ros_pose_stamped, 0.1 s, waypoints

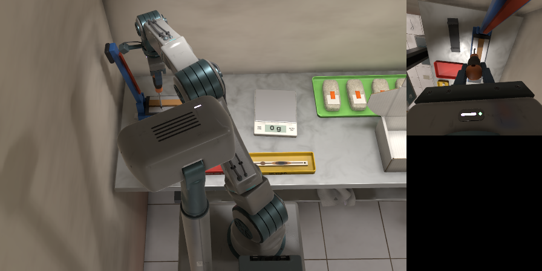R 549 288 1105, 0 2 -100, 98 21 0, 31. Base. Camera -448 110 2315, 54 2 -84, 0 -100 -3
pose: {position: {x: 0.5489, y: 0.2883, z: 1.1047}, orientation: {x: -0.627, y: -0.779, z: -0.007, w: 0.006}}
gripper: {position: 0.0309}
base: {forward: 0.0000, left: 0.0000, turn_left: 0.000}

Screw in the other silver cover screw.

pose: {position: {x: 0.5507, y: 0.2888, z: 1.1027}, orientation: {x: -0.220, y: -0.975, z: -0.007, w: -0.002}}
gripper: {position: 0.0216}
